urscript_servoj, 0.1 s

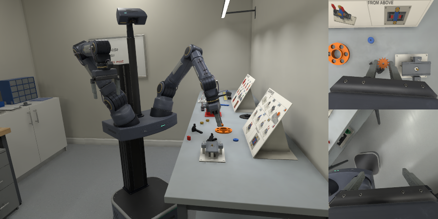R joints -4 -18 -8 106 -23 90 -4, 269 -343 329, 0 0 -100, 0 -100 0, 110. L joints -10 43 6 85 -44 54 72, 571 145 121, 21 14 -97, 54 -84 -1, 32. Torso joints 499. Base. Camera 1302 -805 511, -76 60 -25, 63 78 -6
servoj([-0.0725, -0.3107, -0.1477, 1.8450, -0.3943, 1.5784, -0.0771]) # right
rq_move(0) # right
servoj([-0.1698, 0.7592, 0.1078, 1.4868, -0.7725, 0.9498, 1.2569]) # left
rq_move(180) # left
set_torso([0.499])
set_base([0.000, 0.000, 0.0000])

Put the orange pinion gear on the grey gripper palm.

servoj([-0.2508, 0.8794, 0.1338, 1.3223, -0.7562, 1.0102, 1.2312]) # left
rq_move(202) # left
set_base([0.000, 0.000, -0.0003])
